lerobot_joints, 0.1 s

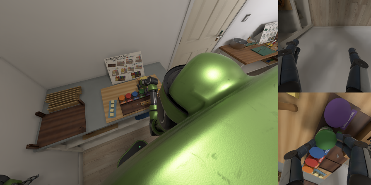R joints 42 0 107 35 -74 132, 464 -461 99, 14 1 -99, -98 -11 -14, 50, tips 0 -31 144, 12 36 146, -12 36 146. L joints 35 10 95 -39 -111 -75, 407 530 84, 11 8 -99, -86 50 -6, 126, tips 0 75 145, 12 -74 147, -12 -74 147. Torso joints 676. Base. Head -45 55. Camera 84 -50 871, 40 -40 -82, -70 -71 0
{"right_j1.pos": 41.8, "right_j2.pos": 0.2, "right_j3.pos": 107.3, "right_j4.pos": 35.2, "right_j5.pos": -74.1, "right_j6.pos": 132.4, "right_grip.pos": 40, "right_thumb_x.pos": 0.0, "right_thumb_y.pos": -31.2, "right_thumb_z.pos": 144.4, "right_index_x.pos": 11.5, "right_index_y.pos": 36.0, "right_index_z.pos": 146.5, "right_middle_x.pos": -11.5, "right_middle_y.pos": 35.7, "right_middle_z.pos": 146.5, "left_j1.pos": 35.3, "left_j2.pos": 10.0, "left_j3.pos": 95.5, "left_j4.pos": -38.8, "left_j5.pos": -111.5, "left_j6.pos": -75.3, "left_grip.pos": 100, "left_thumb_x.pos": 0.0, "left_thumb_y.pos": 75.2, "left_thumb_z.pos": 145.4, "left_index_x.pos": 11.5, "left_index_y.pos": -74.1, "left_index_z.pos": 146.5, "left_middle_x.pos": -11.5, "left_middle_y.pos": -74.1, "left_middle_z.pos": 146.5, "t1.pos": 676.1, "forward.pos": 0.0, "left.pos": 0.0, "turn_left.pos": 0.0, "pan.pos": -44.7, "tilt.pos": 55.2}

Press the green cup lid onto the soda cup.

{"right_j1.pos": 41.8, "right_j2.pos": 0.2, "right_j3.pos": 107.1, "right_j4.pos": 35.2, "right_j5.pos": -73.9, "right_j6.pos": 132.2, "right_grip.pos": 28, "right_thumb_x.pos": 0.0, "right_thumb_y.pos": -1.5, "right_thumb_z.pos": 133.5, "right_index_x.pos": 11.5, "right_index_y.pos": 8.2, "right_index_z.pos": 139.5, "right_middle_x.pos": -11.5, "right_middle_y.pos": 8.0, "right_middle_z.pos": 139.5, "left_j1.pos": 35.3, "left_j2.pos": 9.9, "left_j3.pos": 95.5, "left_j4.pos": -38.8, "left_j5.pos": -111.5, "left_j6.pos": -75.3, "left_grip.pos": 100, "left_thumb_x.pos": 0.0, "left_thumb_y.pos": 75.2, "left_thumb_z.pos": 145.4, "left_index_x.pos": 11.5, "left_index_y.pos": -74.1, "left_index_z.pos": 146.5, "left_middle_x.pos": -11.5, "left_middle_y.pos": -74.1, "left_middle_z.pos": 146.5, "t1.pos": 676.1, "forward.pos": 0.0, "left.pos": 0.0, "turn_left.pos": 0.0, "pan.pos": -44.7, "tilt.pos": 55.2}
